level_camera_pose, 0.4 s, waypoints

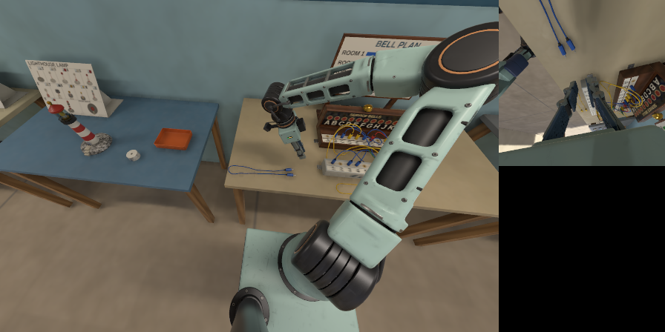R 216 546 426, 50 87 -4, 9 0 100, 22. Base. Camera 686, 0 84 55, 100 0 0
R554637356550587496509500600022 B500500500

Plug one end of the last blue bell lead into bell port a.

R544649355566574510486500599022
